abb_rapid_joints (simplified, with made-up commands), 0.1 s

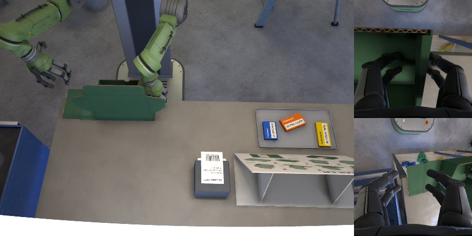R joints 27 -27 68 65 79 -146 -51, 414 -277 903, 4 35 -94, -1 94 35, 59, tips 19 -38 146, 18 37 146, -18 37 146, -18 -37 147. L joints -15 -6 35 76 134 131 58, 465 89 835, 1 -2 -100, 0 100 -2, 52, tips 18 35 146, 18 -33 145, -18 -33 145, -18 35 146. Torso joints 757. Base. Camera 1077 210 1898, -45 -1 -89, -2 100 0
T_ROB_R: MoveAbsJ [26.9,-26.7,67.9,64.6,79.3,-146.2,-51.5], v10, fine, tool0;
T_ROB_R: g_MoveTo 59.2;
T_ROB_R: Set_thumb [18.6,-38.4,146.1];
T_ROB_R: Set_index [18.4,36.8,146.2];
T_ROB_R: Set_middle [-18.4,36.7,146.1];
T_ROB_R: Set_ring [-18.4,-37.5,146.6];
T_ROB_L: MoveAbsJ [-15.0,-6.1,34.5,76.0,133.6,130.6,58.0], v10, fine, tool0;
T_ROB_L: g_MoveTo 51.6;
T_ROB_L: Set_thumb [18.0,34.8,146.4];
T_ROB_L: Set_index [18.4,-32.9,144.6];
T_ROB_L: Set_middle [-18.4,-32.6,144.9];
T_ROB_L: Set_ring [-18.4,35.2,146.3];
Set_torso [756.7];
Set_base [0.0,0.0,0.0];

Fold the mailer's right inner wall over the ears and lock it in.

T_ROB_R: MoveAbsJ [30.6,-23.7,64.9,63.5,78.6,-146.8,-55.1], v300, fine, tool0;
T_ROB_R: g_MoveTo 66.0;
T_ROB_R: Set_thumb [18.6,-40.4,146.1];
T_ROB_R: Set_index [18.4,40.5,146.6];
T_ROB_R: Set_middle [-18.4,40.6,146.5];
T_ROB_R: Set_ring [-18.4,-40.5,146.6];
T_ROB_L: MoveAbsJ [-15.5,-6.0,33.8,74.5,133.6,128.5,59.6], v80, fine, tool0;
T_ROB_L: g_MoveTo 55.8;
T_ROB_L: Set_thumb [18.0,35.0,146.5];
T_ROB_L: Set_index [18.4,-36.9,147.7];
T_ROB_L: Set_middle [-18.4,-37.6,147.9];
T_ROB_L: Set_ring [-18.4,35.5,146.4];
Set_torso [757.6];
Set_base [0.1,-0.1,0.0];
